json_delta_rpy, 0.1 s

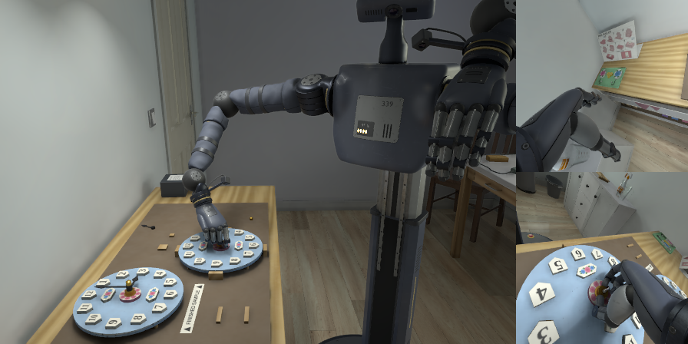R 363 -367 44, -8 2 -100, 28 96 0, 9, tips 18 30 107, 18 63 108, 7 45 63, -10 42 56, -22 41 51. L 475 269 456, 0 0 -100, -100 0 0, 96, tips 15 12 123, 21 -106 124, 4 -106 125, -13 -107 122, -28 -104 102. Base. Camera 1042 403 607, -71 -64 -30, -66 75 -2

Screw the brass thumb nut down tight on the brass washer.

{"right": {"position": {"x": -1.0, "y": -0.2, "z": 0.1}, "rotation": {"roll": -0.2, "pitch": 0.1, "yaw": -0.7}, "grip": 0.00, "ring": {"ring_x": 0.4, "ring_y": 1.7, "ring_z": -0.7}}}
